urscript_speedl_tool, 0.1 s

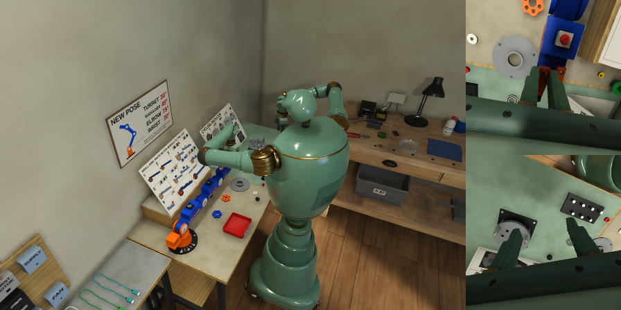R 293 1106 1648, -1 100 0, 14 0 -99, 65. L -40 1176 1433, -8 98 -16, -89 0 45, 14. Base. Camera 1354, -1 62 79, 100 1 0

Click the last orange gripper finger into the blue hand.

speedl(in_tool([0.000, 0.000, 0.000, 0.00, 0.00, 0.00]), a=5) # right
rq_move(104) # right
speedl(in_tool([-0.014, -0.005, 0.053, 0.05, -0.11, 0.01]), a=5) # left
rq_move(255) # left
set_base([0.000, 0.000, 0.00])
